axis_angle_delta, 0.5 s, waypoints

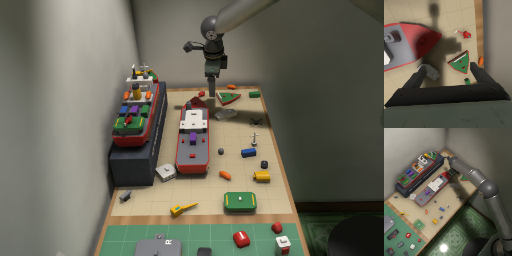R 646 -250 110, -1 -28 -96, -15 -95 27, 103. Camera 660 850 649, 6 -83 -55, -100 -3 -6

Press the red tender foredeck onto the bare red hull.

position: -3.2 -3.9 -0.4; rotation: 0.22 -0.20 -0.95 34.3
